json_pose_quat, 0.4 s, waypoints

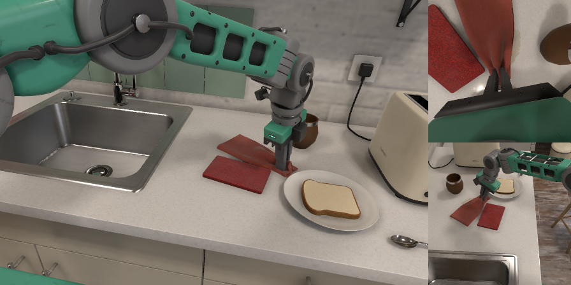R 597 -382 21, 22 -13 -97, 83 -50 25, 9. Camera -33 -292 418, 86 12 -50, 17 -98 6
{"arm": {"position": [0.597, -0.382, 0.021], "rotation": [0.110, 0.862, 0.490, 0.065], "gripper": 0.009}}

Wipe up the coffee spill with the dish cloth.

{"arm": {"position": [0.650, -0.402, 0.019], "rotation": [0.111, 0.861, 0.492, 0.063], "gripper": 0.005}}
